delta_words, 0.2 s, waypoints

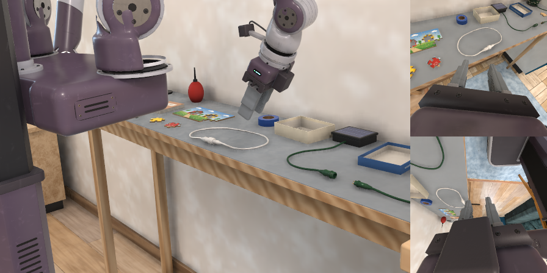R 79 266 1066, -35 86 38, -62 10 -78, 32. L -167 307 1335, 83 55 6, 3 6 -100, 46. Base. Camera 413, -2 29 96, 100 6 0

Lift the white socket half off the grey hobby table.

R away 12 tipnear 3 ccw 15 tipright 5 L right 2 up 3 away 2 tipaway 2 ccw 1 tipleft 5 B501499500
